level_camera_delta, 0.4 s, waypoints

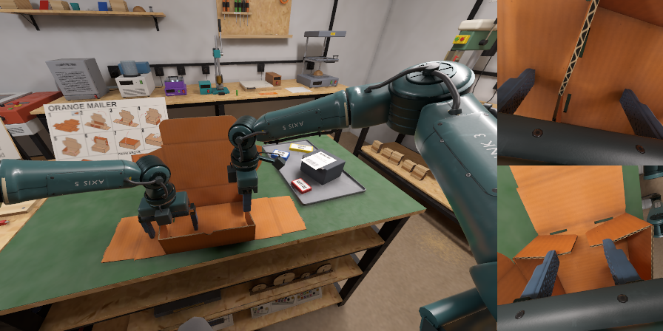R -10 385 383, -1 100 1, 14 1 -99, 57. L -214 457 333, 0 100 1, 98 0 22, 109. Base. Camera 472, 0 57 82, 100 0 0

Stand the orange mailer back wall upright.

R502520498494499498499 L498516500499498500501 B500500500
